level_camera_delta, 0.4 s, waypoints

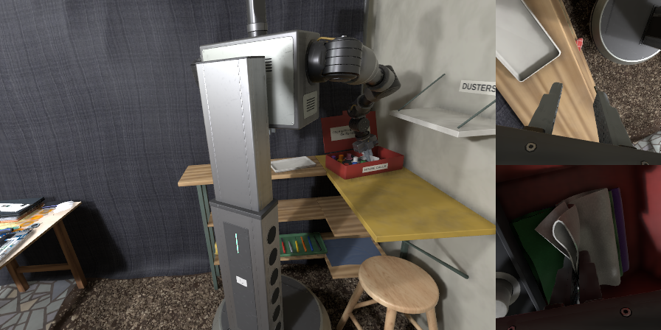R 600 499 1264, 37 93 8, 90 -38 21, 5. L 90 302 1237, 0 100 0, -58 0 -82, 38. Base. Camera 548, -3 36 93, 100 8 0

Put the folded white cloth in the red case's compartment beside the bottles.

R495501499498500510521 L499500500500501500500 B500500500
